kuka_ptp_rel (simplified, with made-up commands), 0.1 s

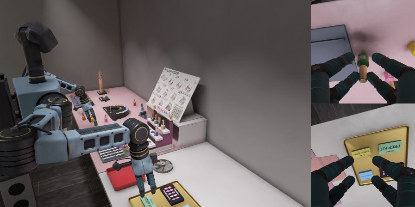R joints 82 126 -87 127 -91 77 112, 264 -504 941, 12 -4 -99, 34 94 0, 28, tips 19 -22 131, 19 22 131, -19 22 131, -19 -22 131. L joints 26 99 -54 115 -96 46 96, 391 430 835, 25 -7 -97, 27 96 0, 26, tips 18 21 131, 19 -21 131, -19 -13 132, -19 13 132. Torso joints 682. Base. Camera -46 -1023 1458, 53 78 -33, 82 -57 -1

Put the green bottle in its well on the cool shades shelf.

L: PTP_REL {A1 0.88, A2 -2.73, A3 1.99, A4 0.44, A5 -1.41, A6 3.72, A7 1.30}
